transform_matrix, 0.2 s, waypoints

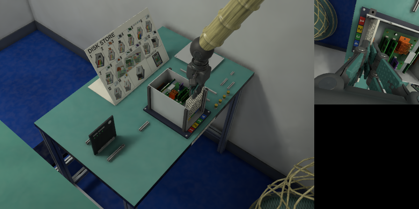R 631 -269 201, 1 0 -100, 83 -55 1, 2. Base. Camera 699 627 1187, 6 -63 -77, -99 -10 0
matrix: 0.554 0.833 0.008 0.631 0.833 -0.554 0.001 -0.269 0.005 0.006 -1.000 0.201; gripper: 0.002
base: 0.000 0.000 0.000

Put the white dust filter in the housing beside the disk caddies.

matrix: 0.554 0.833 0.008 0.631 0.833 -0.554 0.001 -0.270 0.005 0.007 -1.000 0.175; gripper: 0.000
